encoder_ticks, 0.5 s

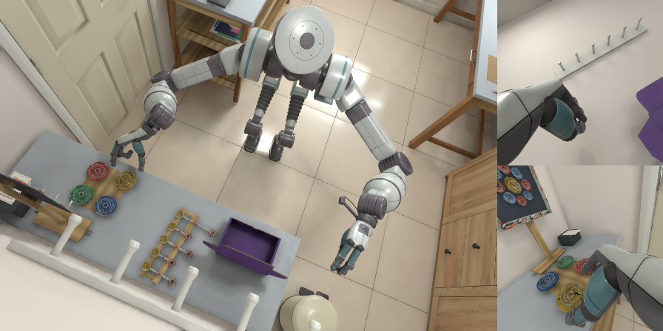R joints 68 55 -4 118 20 -95 109, 794 -531 72, 72 12 -68, 15 -99 -1, 62, tips 21 2 154, 21 114 155, 9 54 93. L joints 103 54 -36 100 37 -31 34, 962 318 291, 84 -22 -49, -47 13 -87, 0, tips 20 -50 152, 30 -65 154, 6 -64 154. Torso joints 195. Base. Camera 1173 -42 1285, -41 -1 -91, -29 95 12
2823,2679,2005,3391,2281,966,3290,62,21,2,154,21,114,155,9,54,93,3223,2667,1636,3187,2464,1694,2436,0,20,-50,152,30,-65,154,6,-64,154,195,0,0,2048

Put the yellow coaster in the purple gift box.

2828,2668,1990,3376,2267,978,3290,71,21,-4,154,21,120,155,9,54,93,3223,2666,1635,3186,2464,1694,2435,0,21,-51,152,30,-63,154,6,-63,154,195,0,0,2048
